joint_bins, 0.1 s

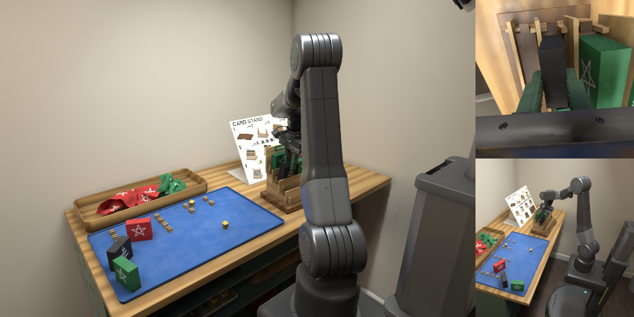R joints 31 32 81 5 59 -119, 485 -315 162, 16 -1 -99, 98 -8 16, 26. Torso joints 403. Base. Camera -268 495 618, 75 -56 -36, -60 -80 -2

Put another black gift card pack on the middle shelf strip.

128 128 128 127 128 128 96 128 128 128 128
